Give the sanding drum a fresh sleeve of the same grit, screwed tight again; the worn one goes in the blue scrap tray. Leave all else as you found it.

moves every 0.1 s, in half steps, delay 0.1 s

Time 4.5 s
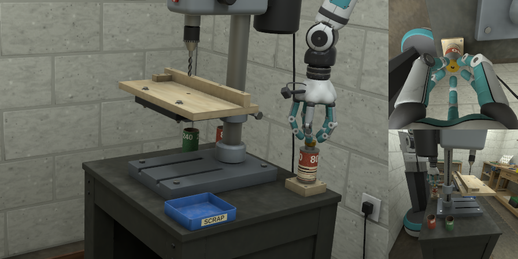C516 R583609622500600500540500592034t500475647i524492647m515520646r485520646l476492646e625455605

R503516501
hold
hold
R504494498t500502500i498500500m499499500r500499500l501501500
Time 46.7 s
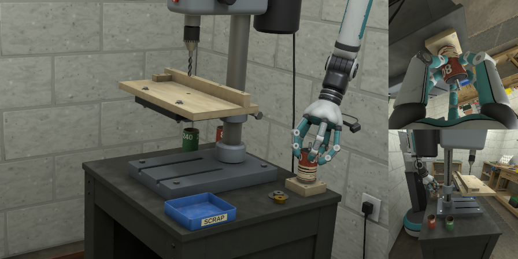C516 R584621622469588465442453434049t500469647i528491647m519527648r480528648l471491648e623467627

R501502497t500506498i494502497m493490495r506491496l509502496
Rt500512496i488503495m489485494r510486494l514504494
Rt500515494i484505492m487482491r512483491l518505491
Rr512484492l518505492
hold
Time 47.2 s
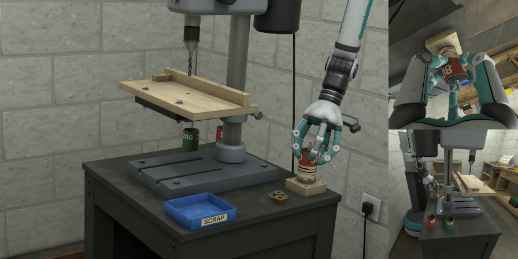C516 R583622622469588465442453434047t500469647i527491646m519526647r481526647l472492646e623468627

R501496497t500513495m488484492
R501482497i485504494
R502464499
R502446499
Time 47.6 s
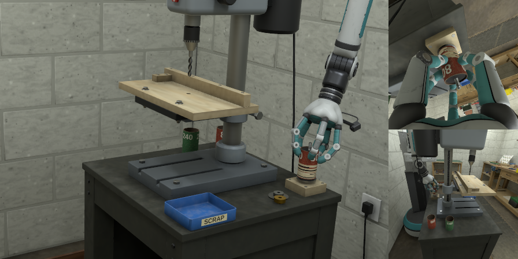C516 R583618622469589465441454433047t500469647i527490646m519525647r481525647l473491646e625465626

R501432497
R501418497
R501412497
R499416494499500498500
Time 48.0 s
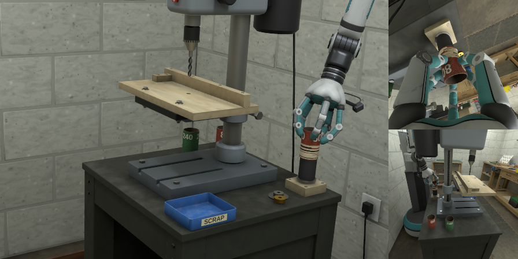C516 R583603622469589465441454433047t500469647i527490646m519525647r481525647l473491646e634453618

R496430486500500496500
R484460470506504489500t500514494i484505493m487486492r511486493
R475488452509508481500
R466510438513510479500
